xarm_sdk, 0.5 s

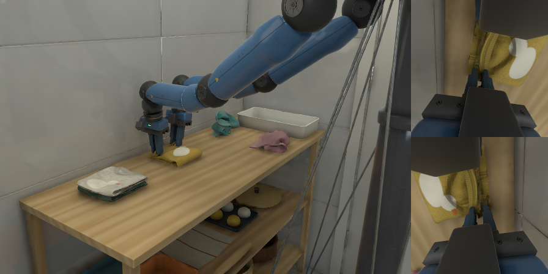R 666 -57 39, 1 14 -99, 100 0 1, 18. L 667 51 38, 1 -14 -99, -100 0 -1, 13. Base. Camera -241 1050 526, 54 -78 -31, -82 -58 2
right.set_servo_cartesian([666.5, -56.9, 38.6, 179.3, -8.2, 89.8])
right.set_gripper_position(166)
left.set_servo_cartesian([666.9, 51.3, 37.7, -179.3, -7.9, -90.1])
left.set_gripper_position(119)
base.move(0.0, 0.0, 0.0)

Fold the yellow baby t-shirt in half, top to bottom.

right.set_servo_cartesian([669.7, -57.1, 39.9, 177.0, -8.0, 90.1])
right.set_gripper_position(247)
left.set_servo_cartesian([670.2, 50.8, 40.8, -177.3, -7.9, -90.3])
left.set_gripper_position(246)
base.move(0.0, -0.1, 0.0)
